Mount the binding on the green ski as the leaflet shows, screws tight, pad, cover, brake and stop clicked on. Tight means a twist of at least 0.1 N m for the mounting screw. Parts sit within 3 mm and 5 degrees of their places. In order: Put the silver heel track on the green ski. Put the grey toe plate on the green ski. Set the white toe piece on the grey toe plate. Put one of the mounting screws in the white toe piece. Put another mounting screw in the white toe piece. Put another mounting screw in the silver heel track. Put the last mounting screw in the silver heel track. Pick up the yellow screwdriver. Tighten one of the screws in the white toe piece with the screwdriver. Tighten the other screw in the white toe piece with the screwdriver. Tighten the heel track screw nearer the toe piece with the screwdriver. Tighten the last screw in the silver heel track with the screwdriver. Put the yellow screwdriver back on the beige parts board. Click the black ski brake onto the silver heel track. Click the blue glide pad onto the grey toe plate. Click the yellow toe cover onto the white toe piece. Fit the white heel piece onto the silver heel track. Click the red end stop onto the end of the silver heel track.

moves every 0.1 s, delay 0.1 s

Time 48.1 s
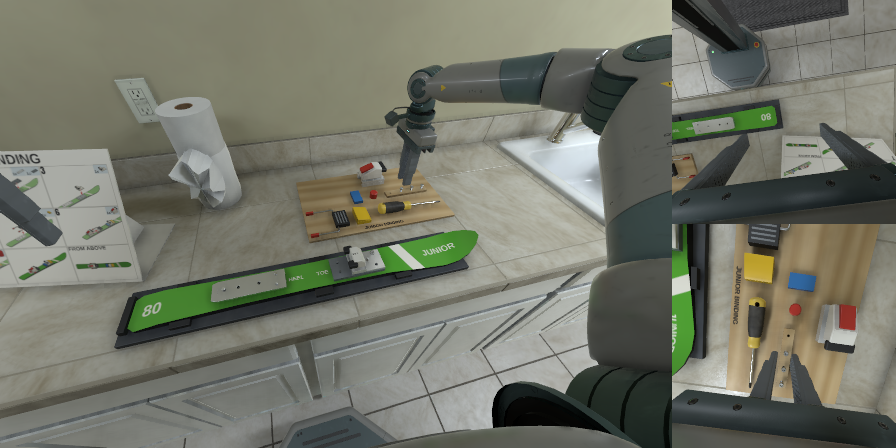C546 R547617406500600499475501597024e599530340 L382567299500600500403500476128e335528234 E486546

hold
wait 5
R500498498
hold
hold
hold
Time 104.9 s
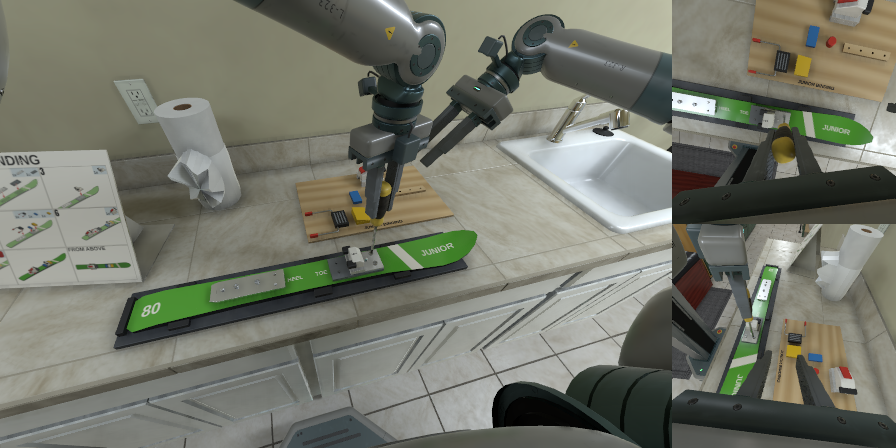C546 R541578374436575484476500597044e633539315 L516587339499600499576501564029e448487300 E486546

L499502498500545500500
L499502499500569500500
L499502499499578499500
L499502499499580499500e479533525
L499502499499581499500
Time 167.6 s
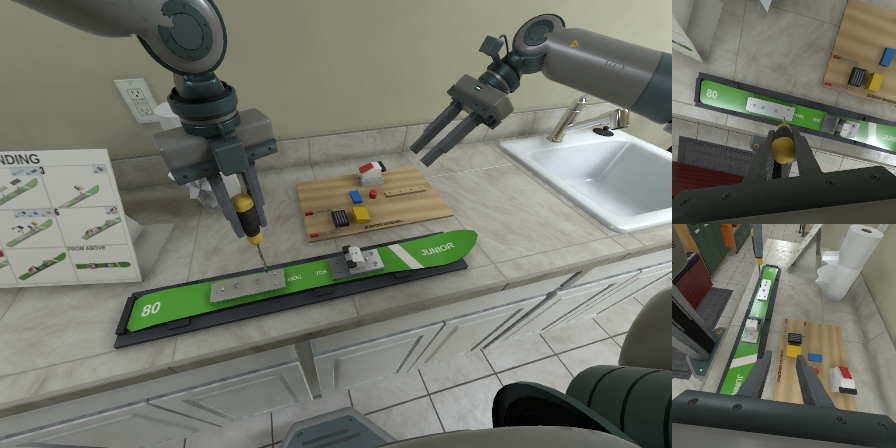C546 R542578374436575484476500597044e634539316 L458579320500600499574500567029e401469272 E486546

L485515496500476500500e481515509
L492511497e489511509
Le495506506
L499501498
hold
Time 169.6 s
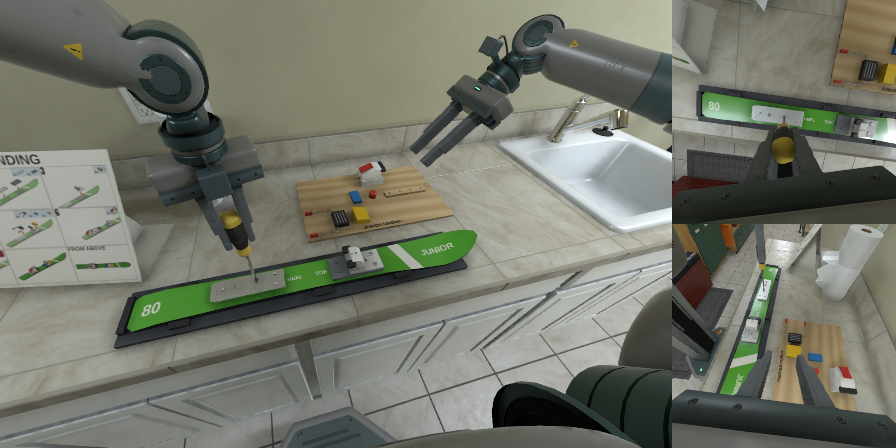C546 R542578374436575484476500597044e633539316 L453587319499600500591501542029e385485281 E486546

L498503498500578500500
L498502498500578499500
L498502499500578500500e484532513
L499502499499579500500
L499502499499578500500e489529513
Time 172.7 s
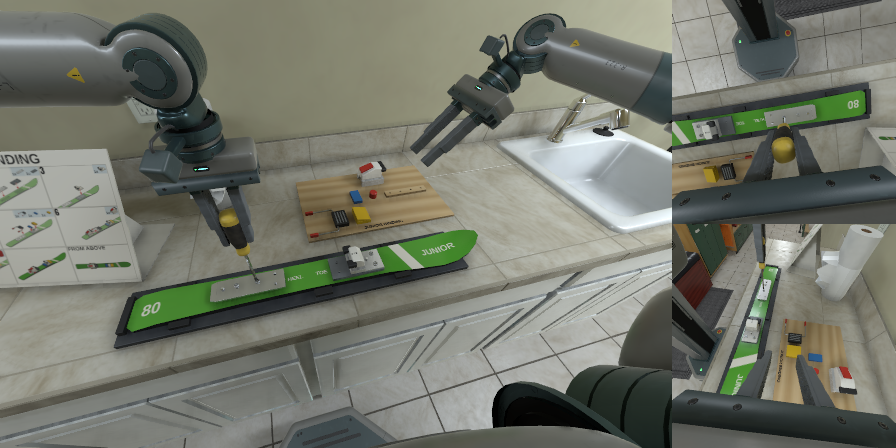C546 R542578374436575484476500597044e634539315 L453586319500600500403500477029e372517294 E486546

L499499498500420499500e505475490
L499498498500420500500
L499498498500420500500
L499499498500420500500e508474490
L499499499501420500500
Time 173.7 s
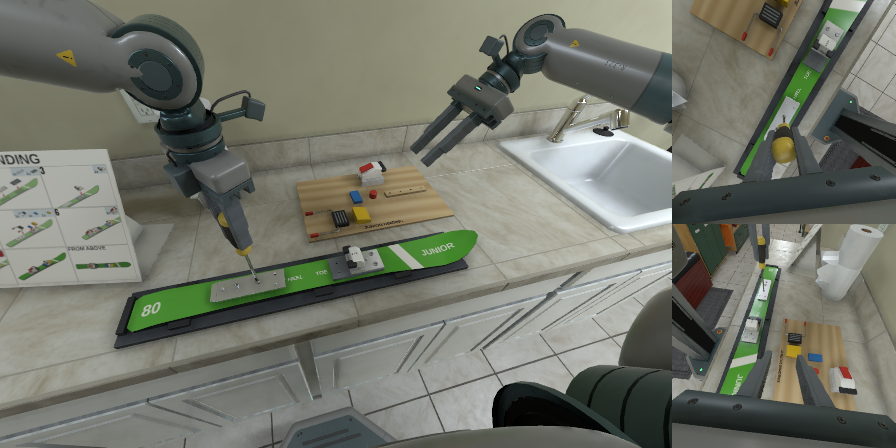C546 R542578374436575484476500597044e634539315 L453586319499600500585501447029e378496285 E486546

L499498499500420499500e520469486
L499499499501420500500
L499499499500420500500
L500503498500420500500
L499506499500428500500
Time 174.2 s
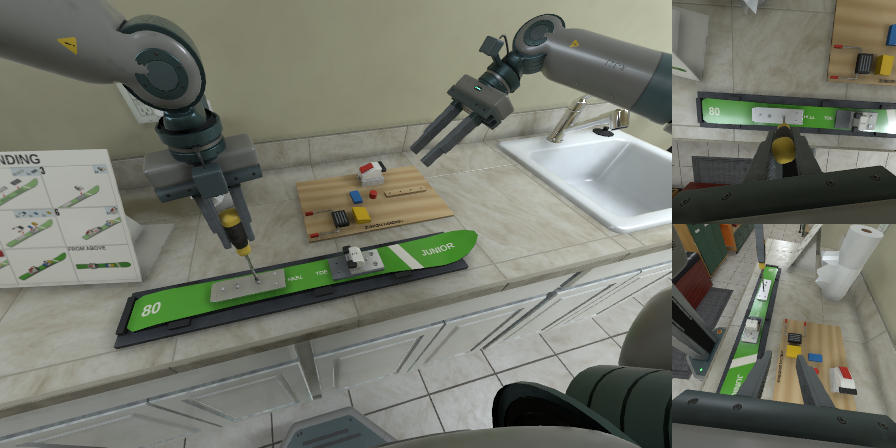C546 R542578374436575484476500597044e634539315 L453586319500600500584500554029e386483279 E486546

L499506499500470500500e515490499
L499503499500519501500
L499502498500557500500
L498502498500574500500
L497502499500579499500e471537517
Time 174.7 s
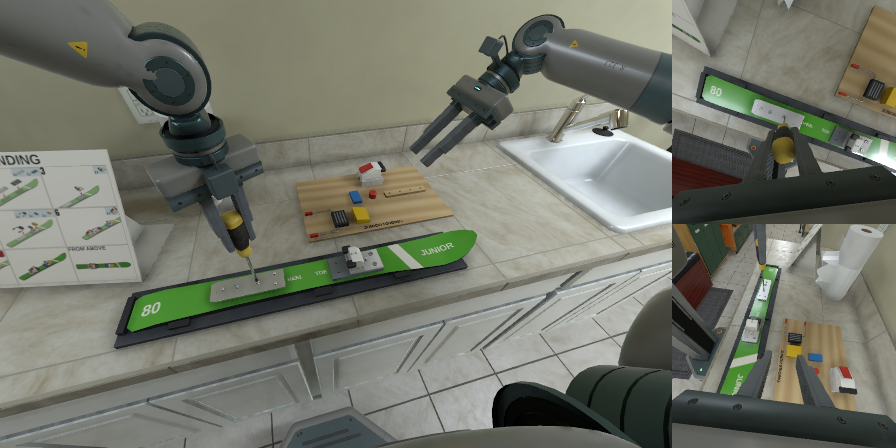C546 R542578374436575484476500597044e633539316 L453588319499600500580501560029e390480279 E486546

L498502499500581500500
L498502499500581500500
L499502499500581500500e481535516
L498502499500581500500
L498502499500581500500
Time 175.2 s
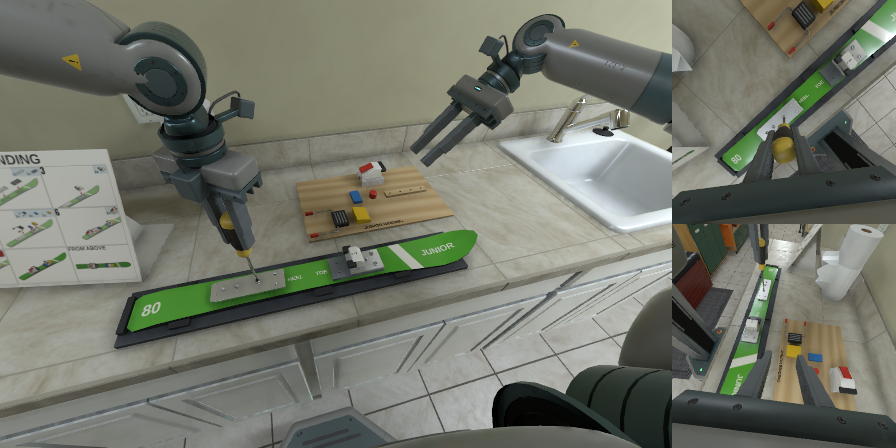C546 R542578374436575484476500597044e634539316 L452587319499600501590501456029e380493284 E486546

L498502499500582500500e485533514
L499502499499582500500
L499502500499582500500e490530513
L499502500499581500500
L499502499499581500500e491530511
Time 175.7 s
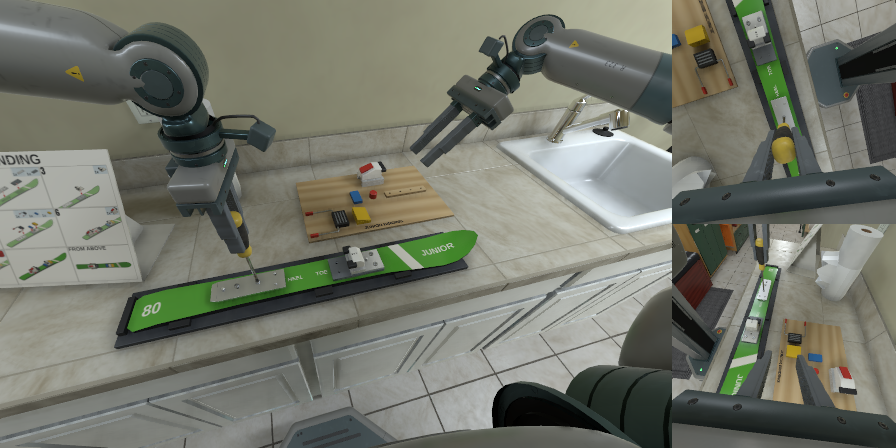C546 R542578374436575484476500597044e634539316 L453588319499600501498501400029e375504289 E486546

L499502499499581499500
L499502499499581499500e493529510
L499502499499581499500
L499502498499580500500e496526510
L499502498500579500500
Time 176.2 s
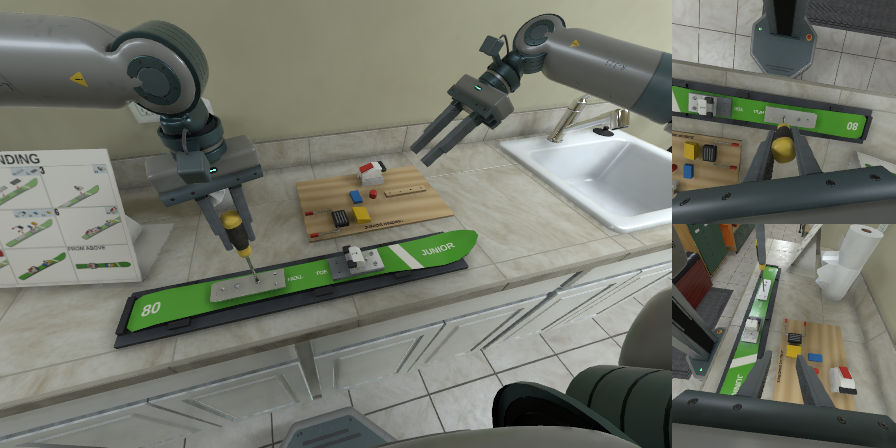C546 R542578374436575484476500597044e634539315 L453587320500600500410500457029e372514293 E486546

L499502498500578500500e497525509
L499502498499576500500
L499502498499559500500
hold
L499502498499515500500
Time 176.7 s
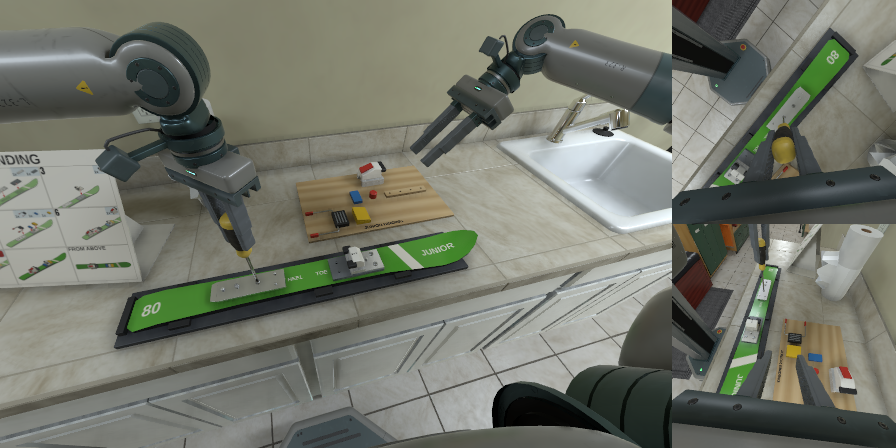C546 R542578374436575484476500597044e634539315 L453588319500600501414500552029e371523296 E486546

hold
hold
hold
L498499498499502500500
L498497498499498499500
L498495498500477499500e500492496
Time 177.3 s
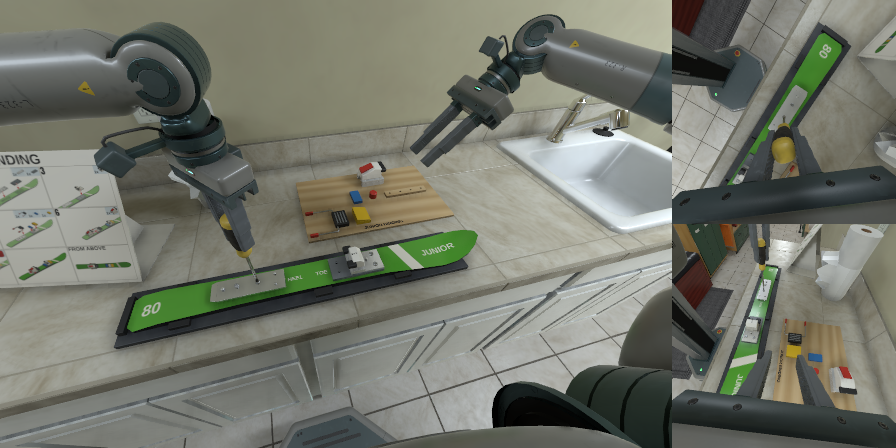C546 R542578374436575484476500597044e634539315 L453588320500600501418499558029e371524297 E486546

L499494498500452500500e501483494
L499494498500432500500e502477492
L499496499500424500500e503477492
L499498499500421499500e502478491
L498499499500420499500
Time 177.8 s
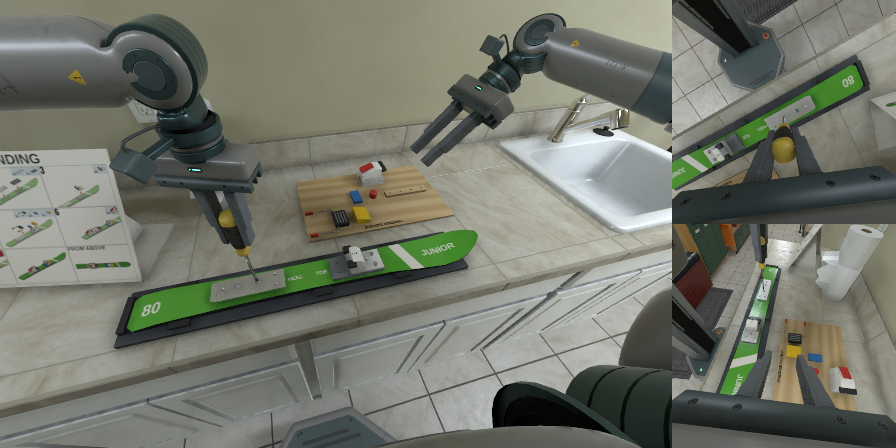C546 R542578374436575484476500597044e634539315 L453586319500600500400500499029e371518294 E486546

L499499499500420499500e504477491
L499499498500420500500
L499499498500420500500e507475491
L499499498500420500500
L499499498501420500500e508474489
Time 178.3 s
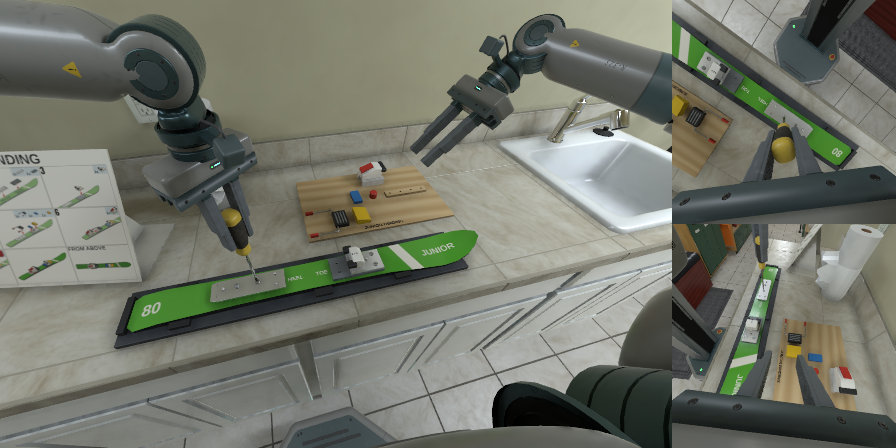C546 R542578374436575484476500597044e634539315 L453586319500600500457500410029e373508290 E486546

L499499499501420500500
L499499499501420500500e512472489
L500499498500420499500
L500499498500420500500e515470488
L500499498500420500500
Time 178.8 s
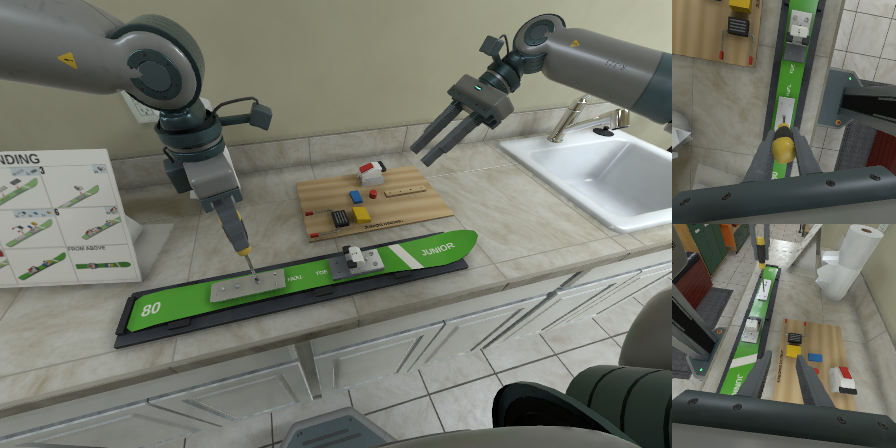C546 R542578374436575484476500597044e634539315 L452586319500600500563500422029e377497286 E486546

L499498499501420500500
L499498499501420500500e522469486
L499499499501420500500
L499500499500420500500
L500503499500420500500e532468488
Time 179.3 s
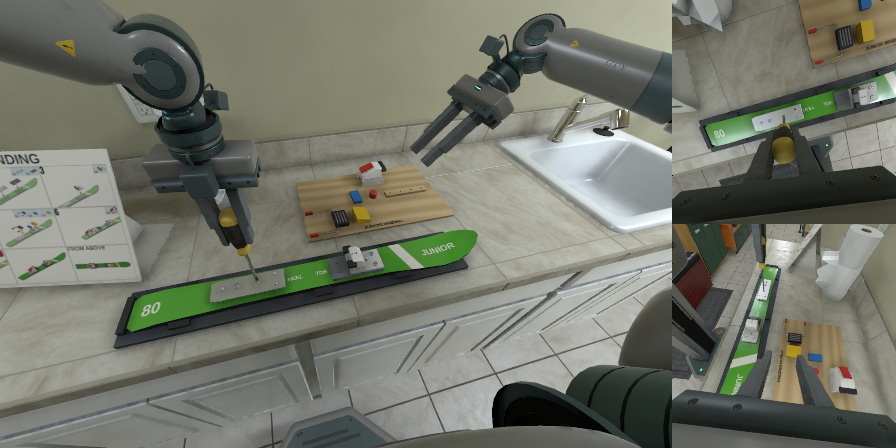C546 R542578374436575484476500597044e634539315 L453586319500600500597500523029e385485280 E486546

L500505499500428500500
L499505499500470500500
L499503498500518500500
L498502498500557500500
L498502498500574500500e471534517
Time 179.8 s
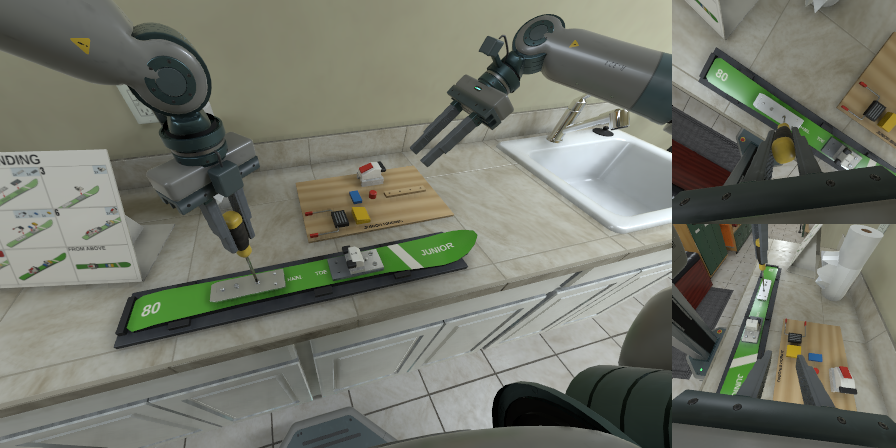C546 R542578374436575484476500597044e633539316 L452588319499600500560500580029e393477277 E486546

L498502499500579499500
L498502499500581500500e474535517
L498502499500581500500
L498502499500582500500
L498502499500581500500e481534515
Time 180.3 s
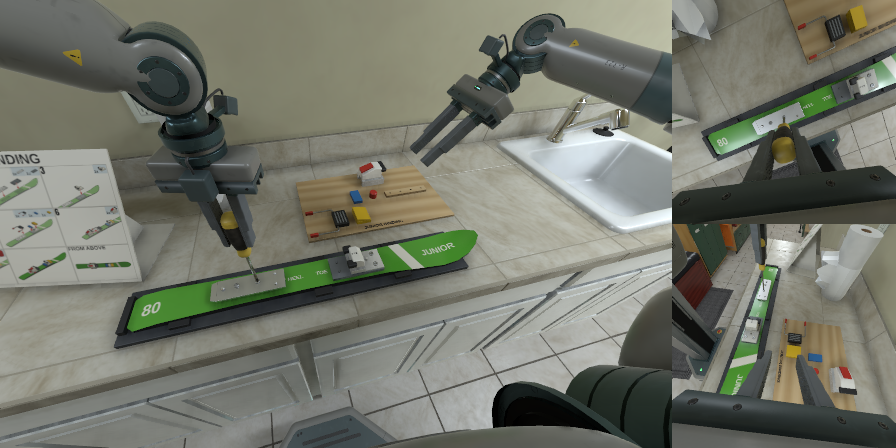C546 R542578374436575484476500597044e634539316 L453588319499600501599501487029e382489283 E486546

L498502499500581499500
L498502499500581499500e485532512
L499502499500581500500
L499502500500582500500
L500502500499582500500e490531513
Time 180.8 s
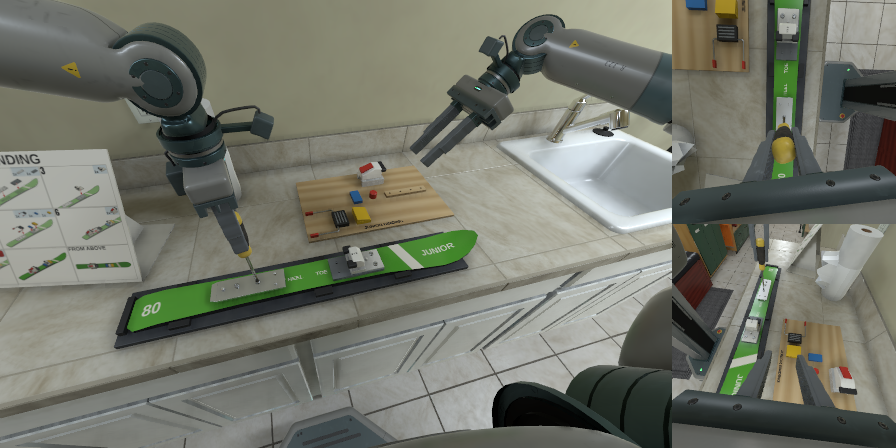C546 R542578374436575484476500597044e634539316 L452588319500600501532501405029e376501288 E486546

L499502500499581500500
L499502499499581499500e493529511
L499502498500581499500
L499502498500581499500e494529510
L499502498499580500500
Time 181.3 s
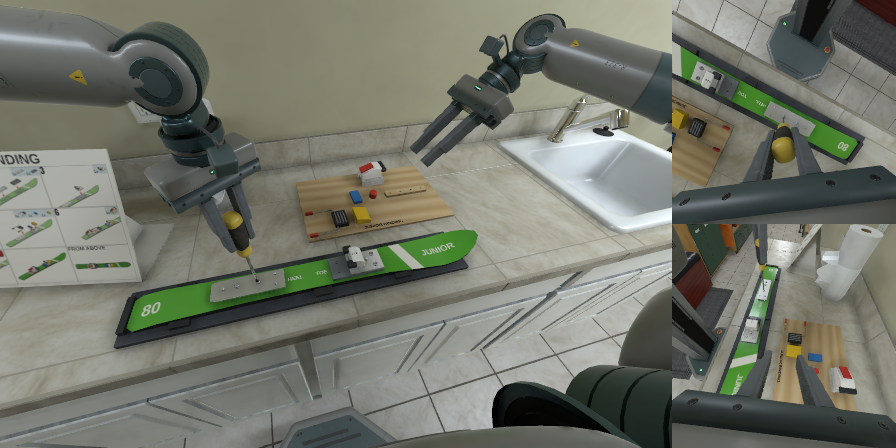C546 R542578374436575484476500597044e634539315 L452588320500600501429500430029e373512292 E486546

L499502499499579500500e497526510
L499502499499578500500
L499502498499576500500e498524509
L499502498500558500500
L499502498500535500500
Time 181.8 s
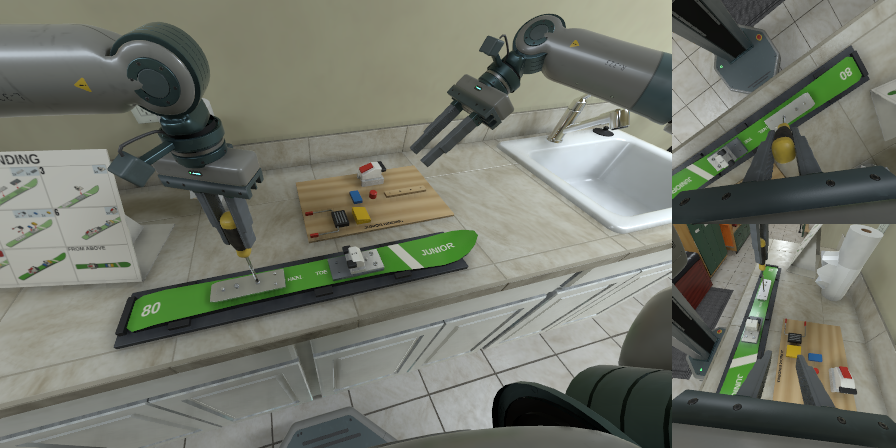C546 R542578374436575484476500597044e634539315 L453588320500600500405500531029e371521295 E486546

hold
hold
hold
hold
L499499499499502500500
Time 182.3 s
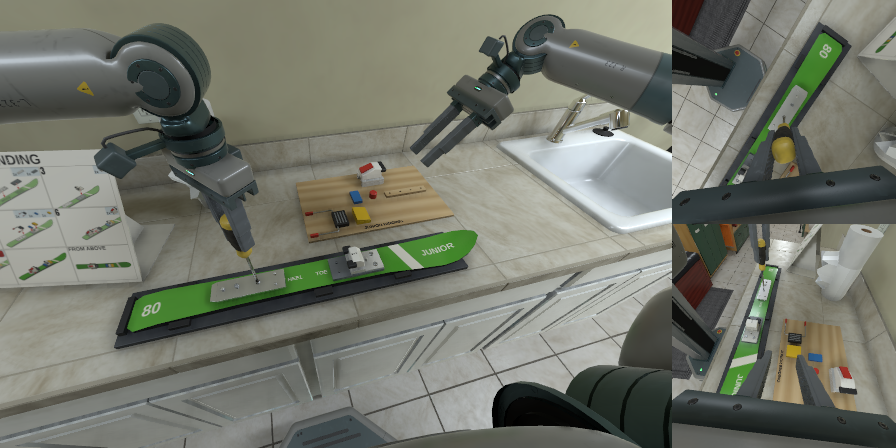C546 R542578374436575484476500597044e634539315 L453588320500600501418499557029e371523296 E486546

L499497498499498500500
L498495498499477500500
L498494498500452499500e500485493
L498495498500432499500e501479491
L499496499500424500500e502477491
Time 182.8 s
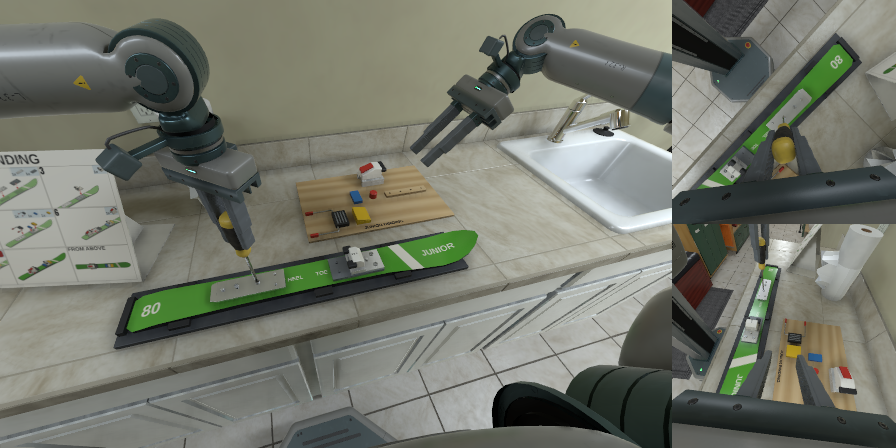C546 R542578374436575484476500597044e634539315 L453587319500600500405500531029e371522295 E486546

L499498499500421500500e503478492
L499499499500420500500
L499499499501420499500e504478491
L499499498501420499500
L499499498501420499500e506474489
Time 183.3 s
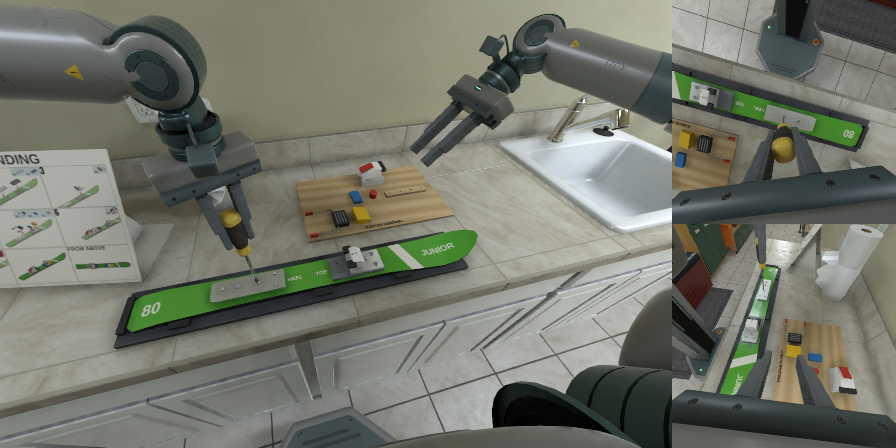C546 R542578374436575484476500597044e634539315 L453587319500600500430500429029e372512292 E486546

L499499498500420500500
L499499498500420500500e510472490
L499498499500420500500
L499498498500420499500e512472488
L499499498500420499500
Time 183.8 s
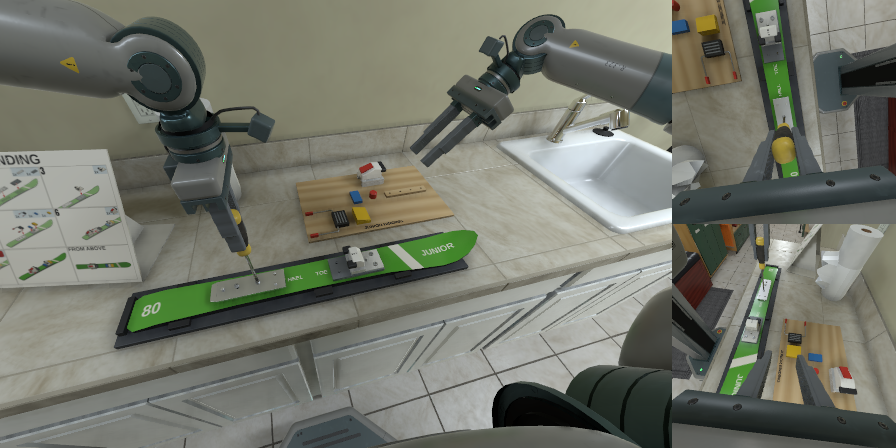C546 R542578374436575484476500597044e634539315 L452587319500600500533500406029e375501287 E486546

L499499498501420500500
L500499498500420500500e519470488
L500499499500420500500
L500499499500420500500
L499499499500420500500e526468486
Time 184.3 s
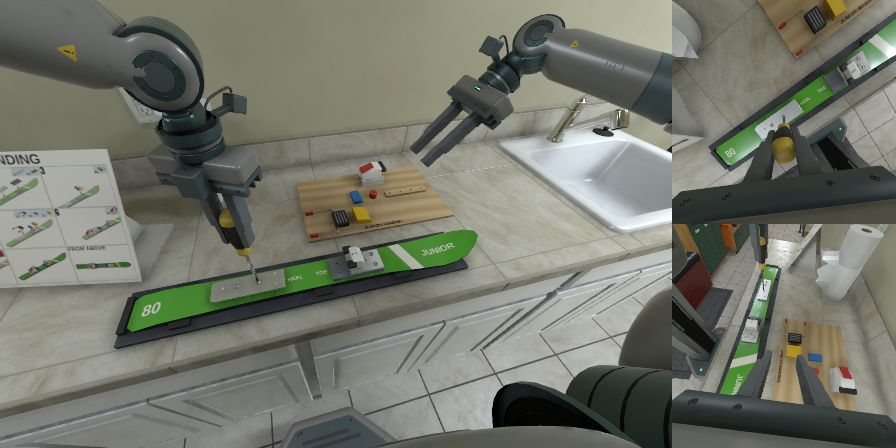C546 R542578374436575484476500597044e634539315 L453587319500600500599500489029e382489282 E486546

L499499498500420500500
L499502499500420500500
L500505499500428500500
L499506499500470501500e506500504
L499504498500518501500e484521514
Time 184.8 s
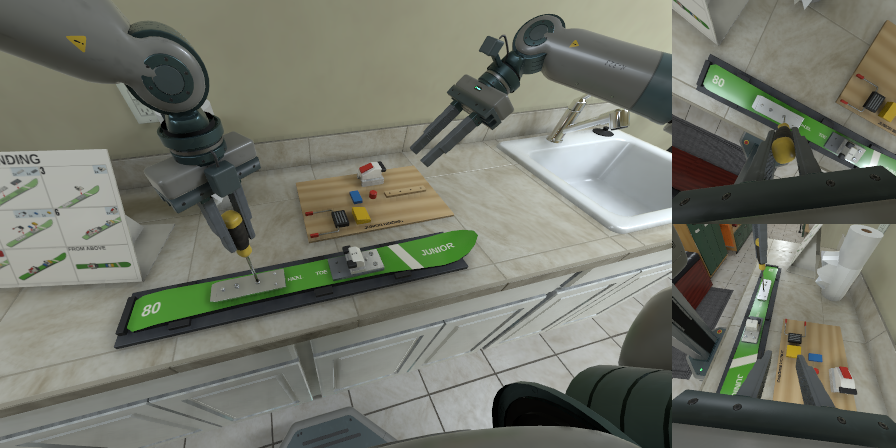C546 R542578374436575484476500597044e634539316 L453588319500600500556500583029e393476276 E486546

L498502498500557500500e469535519
L497502499499574499500
L497502499499579499500
L498502499500581500500
L499502499500581500500e478535516
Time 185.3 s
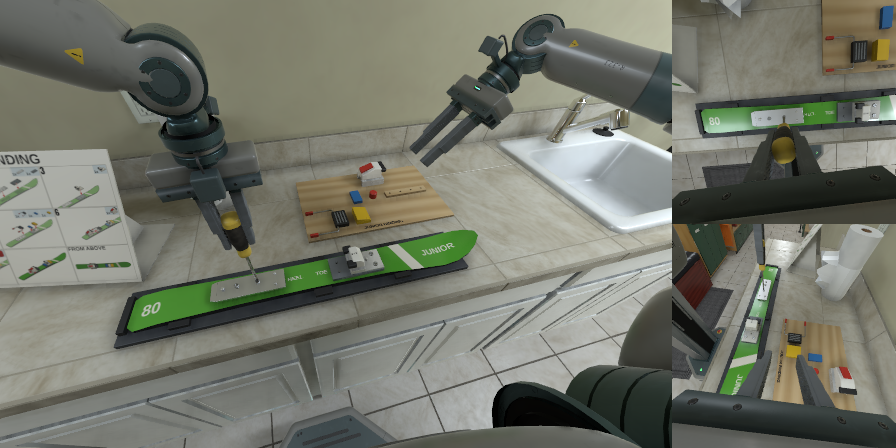C546 R542578374436575484476500597044e634539316 L453588319500600500595500531029e385486281 E486546

L499502499500581500500
L498502499500581500500
L498502499500581499500e483533513
L498502499500581499500
L498502499500581499500
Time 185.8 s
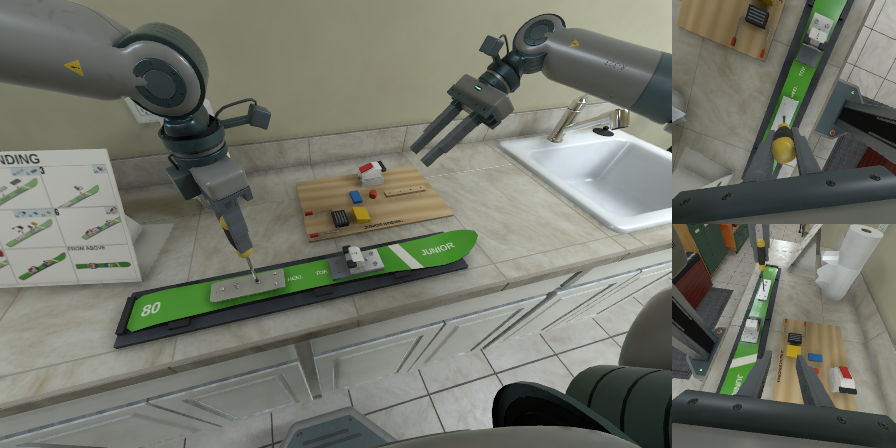C546 R542578374436575484476500597044e634539316 L452588319499600501561501421029e377498287 E486546

L499502499500582500500e489531512
L499502500499582500500
L500502500499581500500e493527511
L499502499499581500500
L499502499499581499500
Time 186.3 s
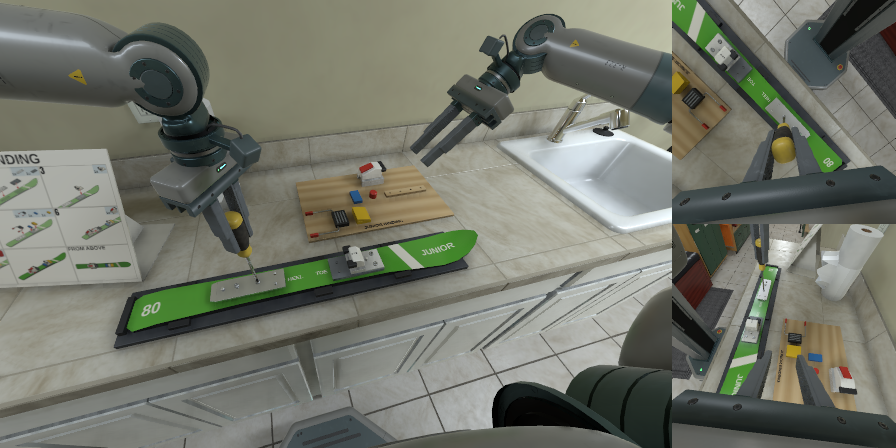C546 R542578374436575484476500597044e634539315 L452588320499600501456500410029e373509291 E486546

L499502498499581499500e493529510
L499502498499580499500
L499502498499579500500e497525509
L500502498499578500500
L500502498499576500500e499524509
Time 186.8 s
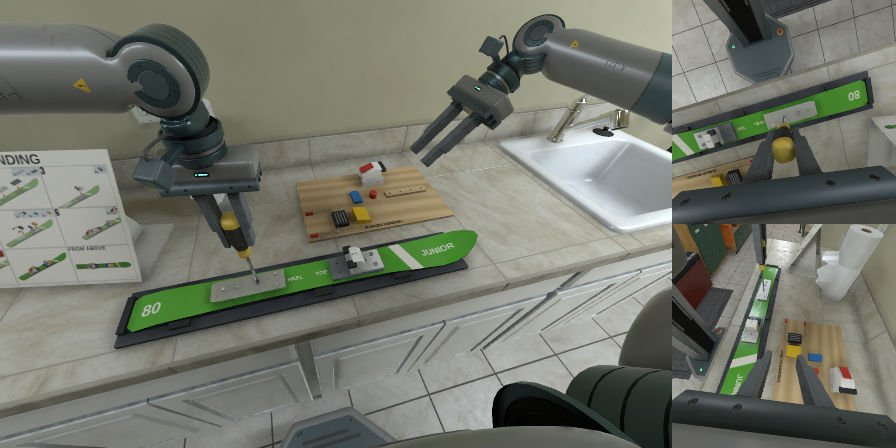C546 R542578374436575484476500597044e634539315 L453588320500600501400500500029e371519294 E486546

L499502498499558500500
L499502498499535500500
hold
hold
hold
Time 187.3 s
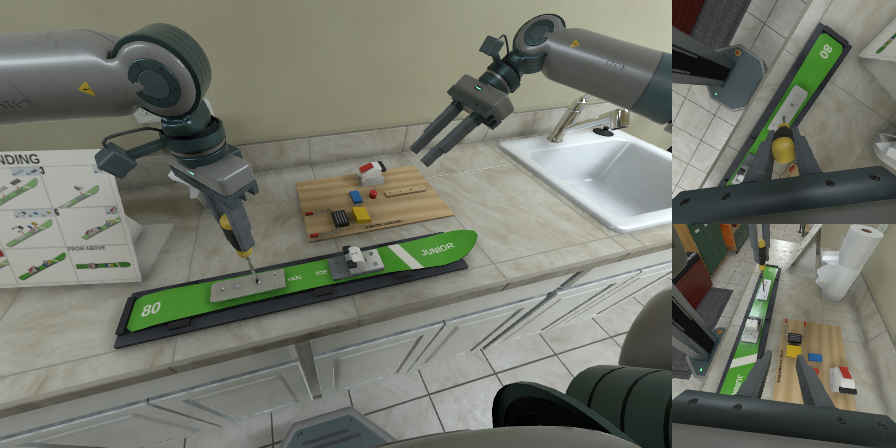C546 R542578374436575484476500597044e634539315 L453588320500600500418499557029e371524297 E486546

hold
L498499498499502499500
L498497498499498499500
L498495498500477499500
L499494498500452500500e501484495
L499495498500433500500e503478493
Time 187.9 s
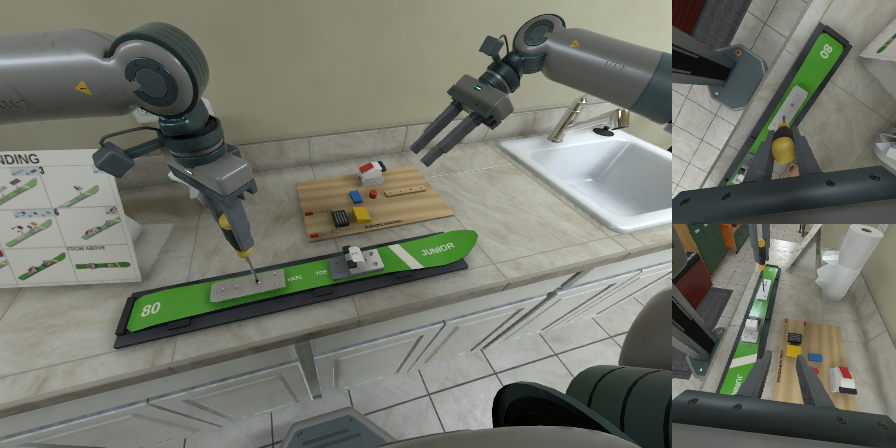C546 R542578374436575484476500597044e634539315 L453588319500600500416500554029e371524296 E486546

L499497499500426500500e503477492
L499498499500423499500
L499498499500422499500e503479492
L498499499500421499500
L499499498500420500500e505476491
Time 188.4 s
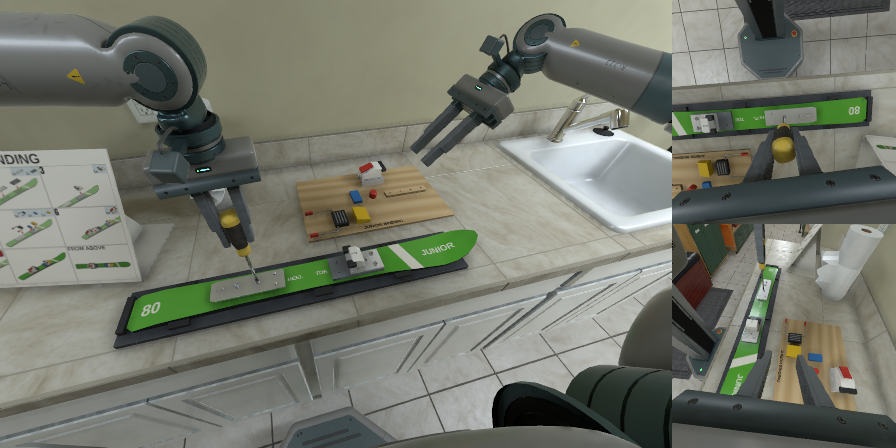C546 R542578374436575484476500597044e634539315 L452586319500600500409500458029e372515293 E486546

L499499498500420500500
L499498498500420500500e508474490
L499498498500420500500
L499499498501420500500e510472489
L499499498501420500500
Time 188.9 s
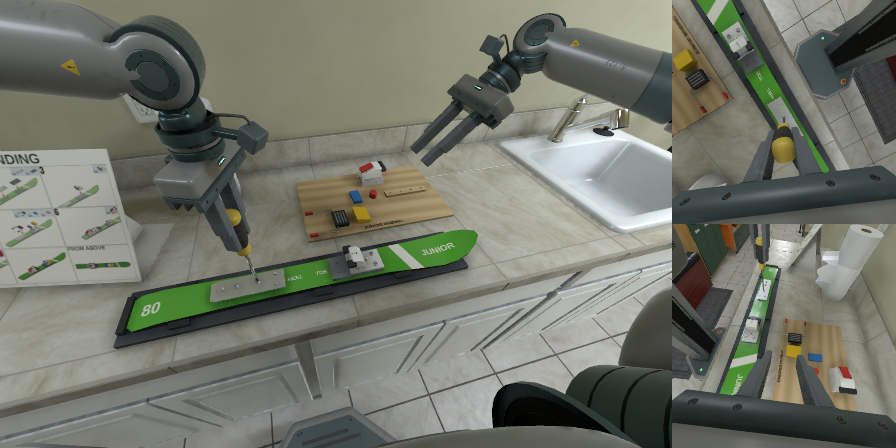C546 R542578374436575484476500597044e634539315 L452586319500600500498500400029e374505289 E486546

L499499498501420500500e513472489
L500499499501420499500
L500499499500420499500e517470488
L499499499500420500500
L499499498500420500500
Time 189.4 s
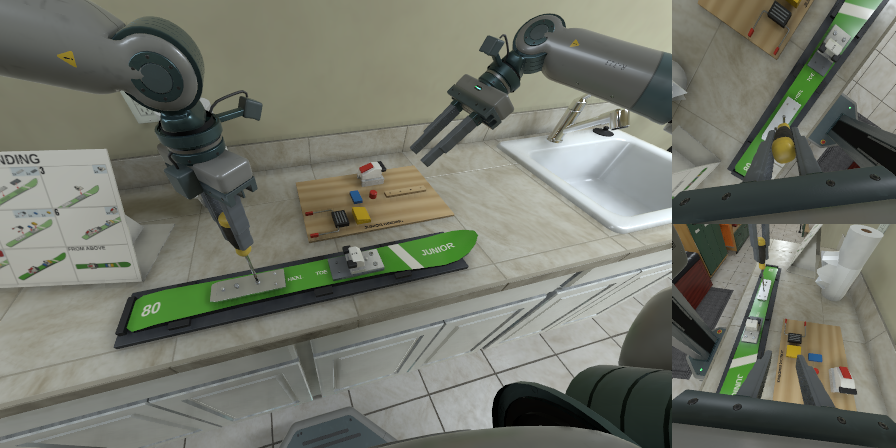C546 R542578374436575484476500597044e634539315 L453587319500600501589500455029e379493284 E486546

L499499498500420500500
L500499499501420500500e527468486
L499502499500420500500
L499505499500425500500
L499505499500465500500
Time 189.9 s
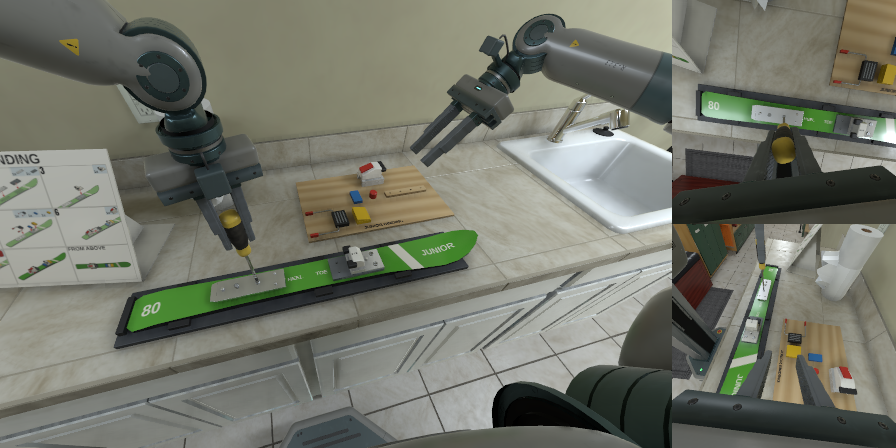C546 R542578374436575484476500597044e634539315 L453587319500600500579500561029e389480278 E486546

L499503499500514500500
L499502498500554500500e481524514
L498502498500573500500
L498502499500579500500
L498502499500581500500e474536518
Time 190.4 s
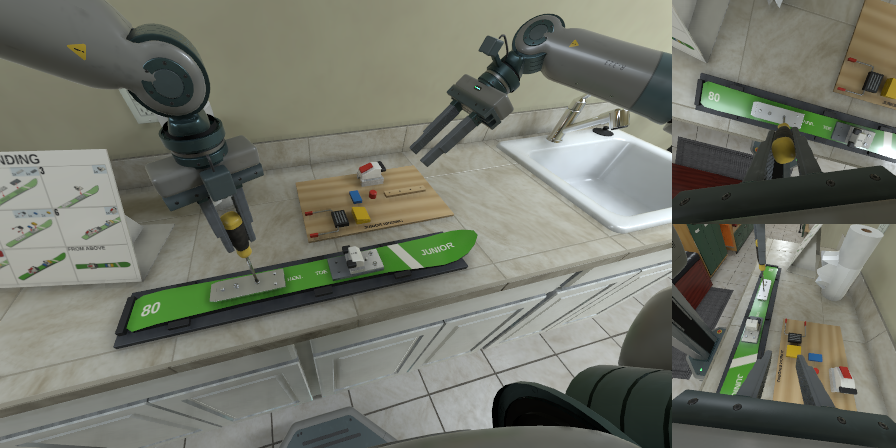C546 R542578374436575484476500597044e633539316 L453588319499600500584500554029e388482279 E486546

L498502499500581500500
L498502499500581500500
L498502499500581500500e481534515
L498502499500581500500
L499502500500582500500e486532513
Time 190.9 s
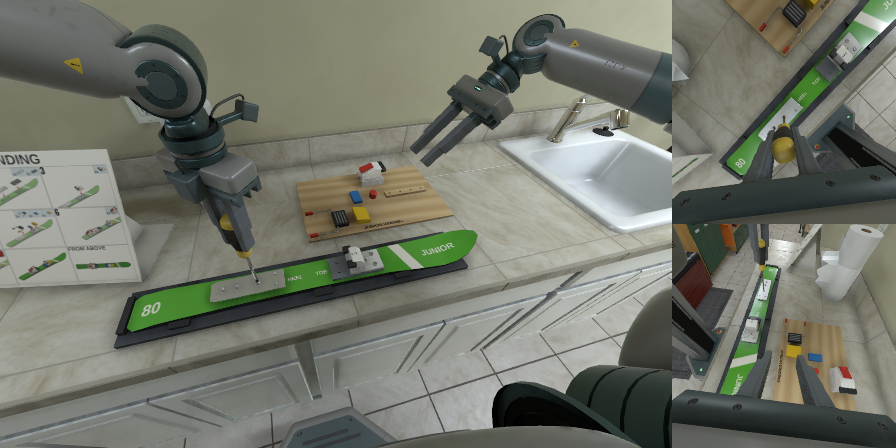C546 R542578374436575484476500597044e634539316 L452588319499600501585501448029e379495285 E486546

L499502499500582500500
L499502500499581500500e488531512
L499502500499581499500
L499502500499581499500e490530511
L499502499499581499500
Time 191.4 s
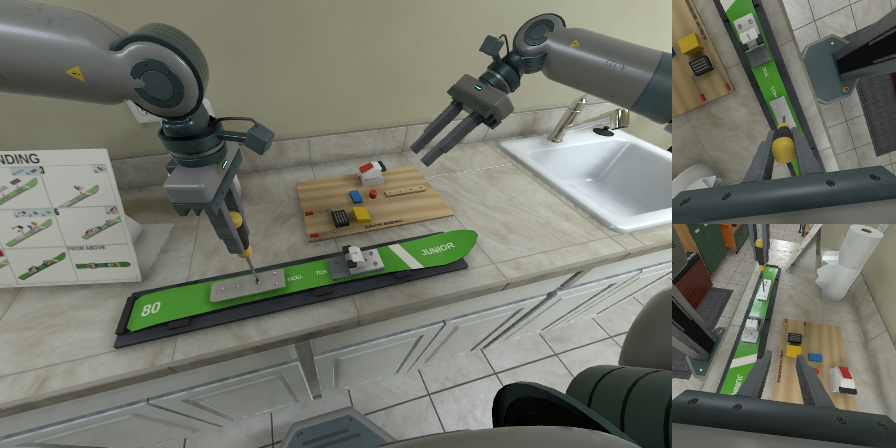C546 R542578374436575484476500597044e634539316 L452588319499600501490501401029e374505290 E486546

L499502498500581499500e493528510
L500502498500581500500
L500502498500581500500e495527510
L500502499499579500500
L499502499499578500500e497526509
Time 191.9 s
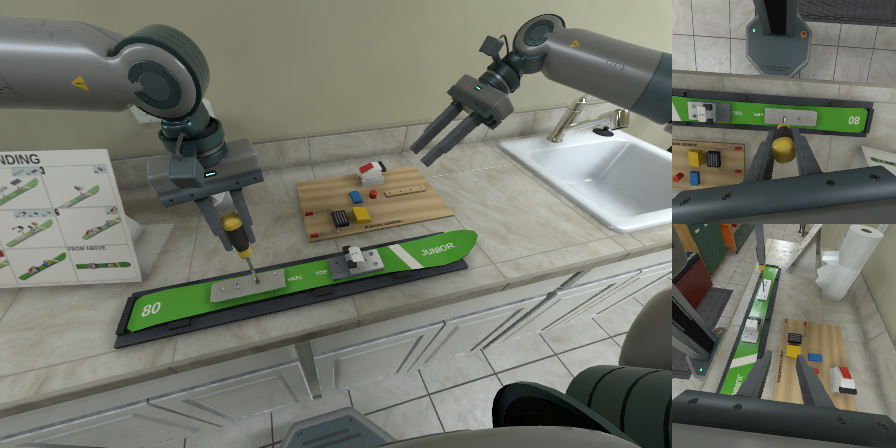C546 R542578374436575484476500597044e634539315 L453588319500600501406500465029e372516293 E486546

L499502499499577500500
L499502498499561500500
L499502498499538500500
hold
hold
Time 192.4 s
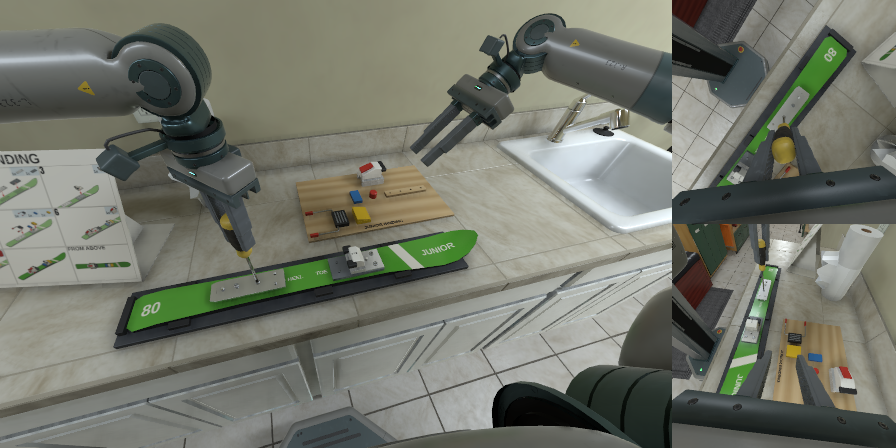C546 R542578374436575484476500597044e634539315 L453588320500600500416499554029e371523296 E486546

hold
hold
L498499498
L498497498500497499500
L498495498500477499500e500491496
L499494498500452500500e502483495
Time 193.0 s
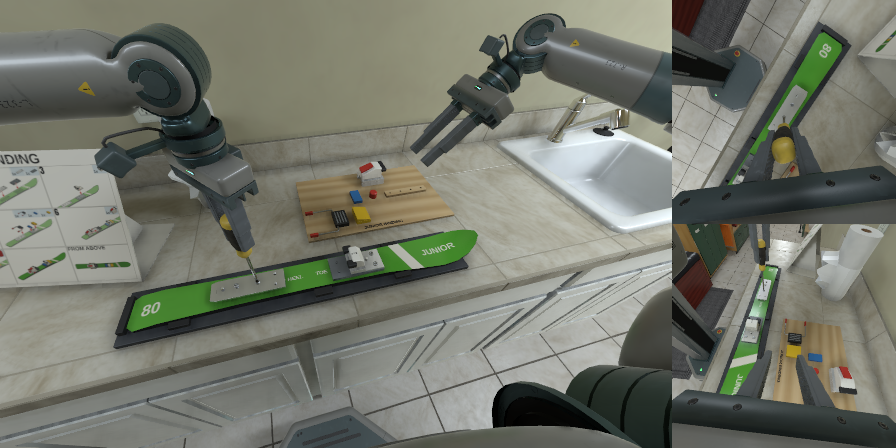C546 R542578374436575484476500597044e634539315 L453588319500600500418500558029e371524296 E486546

L499494498499432500500e503477493
L499497499500424500500e503477492
L499498499500421499500
L499499499500420499500e503478491
L498499498500420499500
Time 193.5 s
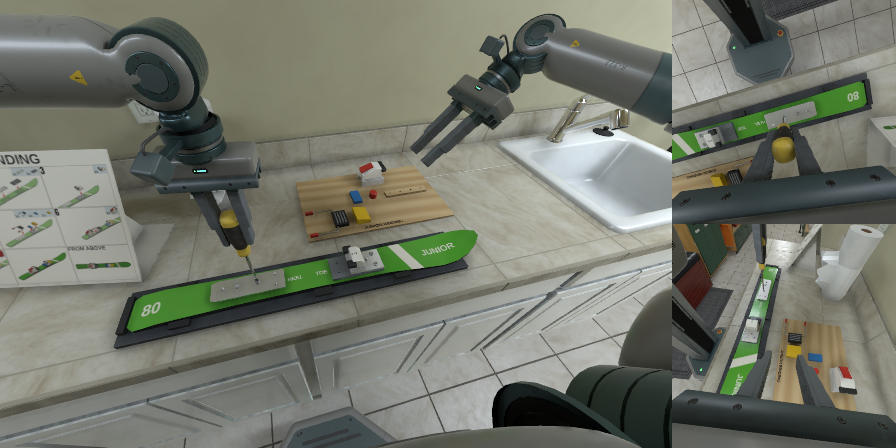C546 R542578374436575484476500597044e634539315 L453587319500600500403500477029e372516293 E486546

L498499498500420500500
L499499498500420500500e507476491
L500499499501420500500
L499498499501420500500e510472489
L499498498501420500500
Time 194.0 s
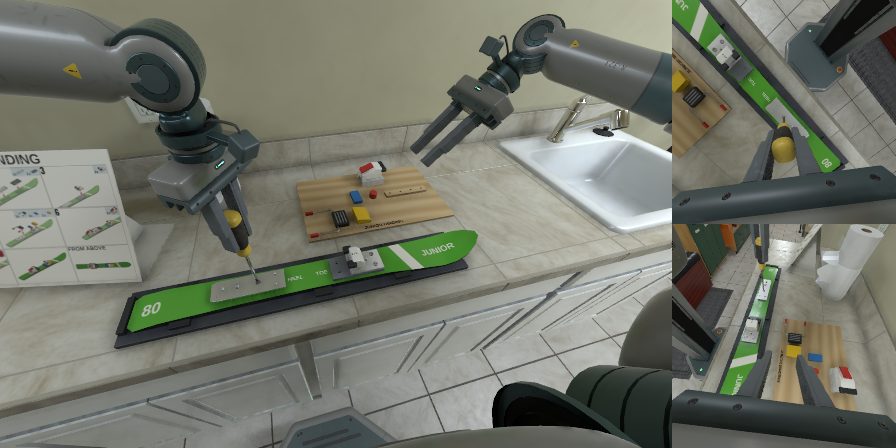C546 R542578374436575484476500597044e634539315 L452587319500600500467500405029e374506289 E486546

L499498498500420500500e512472489
L499499498500420499500
L500499499500420499500e516471489
L500499498501420500500
L500499498501420500500
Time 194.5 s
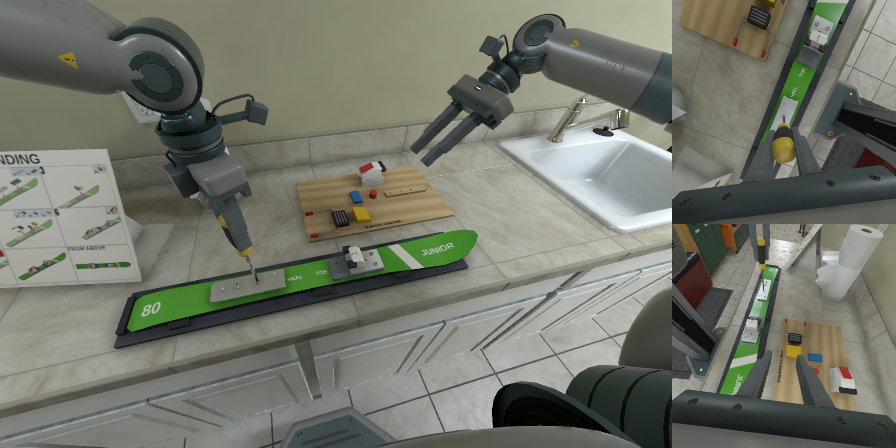C546 R542578374436575484476500597044e634539315 L452587319500600500579500438029e378495285 E486546

L499499498500420500500e523469487
L499499499500420500500
L499499499500420500500
L499503499500420500500e533469487
L499506499500428500500e530476491
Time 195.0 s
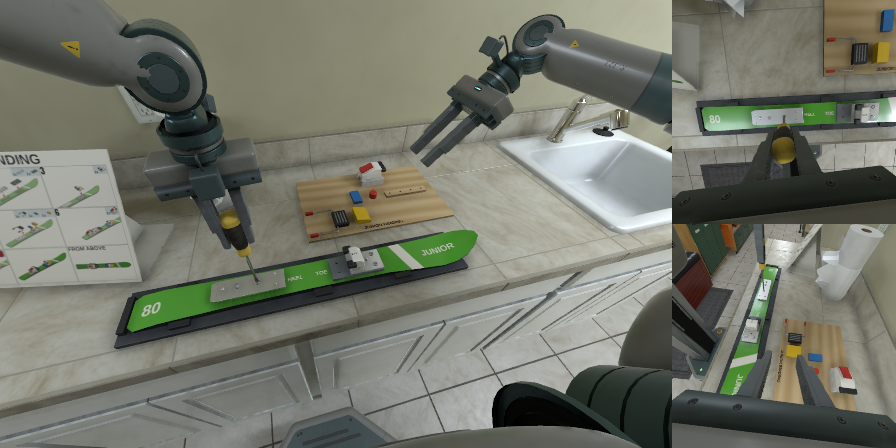C546 R542578374436575484476500597044e634539315 L453587319500600500590500544029e388482279 E486546

L499506499500470500500e505500503
L499503498500518500500e483521513
L498502498500557500500
L498502499500574500500
L498502499500579500500
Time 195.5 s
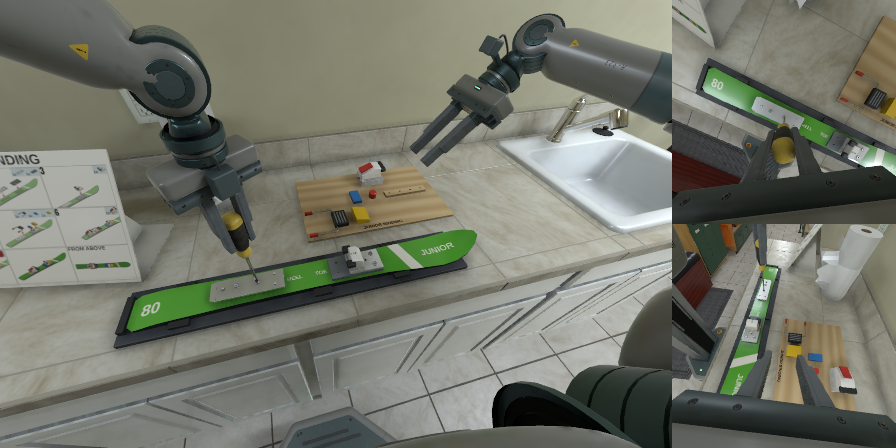C546 R541578374436575484476500597044e633539316 L452588319499600500573500568029e389480279 E486546

L498502499500581500500e476536517
L498502499500581500500
L498502499500581500500
L498502499500581500500e483534515
L499502499500581500500
